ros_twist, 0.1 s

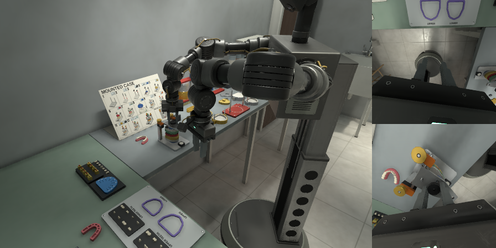R 595 -34 133, 0 0 -100, -98 -17 0, 29. L 432 374 252, 0 0 -100, 60 -80 0, 32. Base. Camera 407 1061 755, 9 -86 -50, -99 -11 0

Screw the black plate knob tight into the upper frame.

right_twist: {linear: {x: 0.000, y: 0.000, z: 0.000}, angular: {x: 0.00, y: 0.01, z: -2.05}}
right_gripper: {position: 0.000}
left_twist: {linear: {x: 0.000, y: 0.000, z: 0.000}, angular: {x: 0.00, y: 0.00, z: 0.00}}
left_gripper: {position: 0.032}
cmd_vel: {linear: {x: 0.000, y: 0.000}, angular: {z: 0.00}}
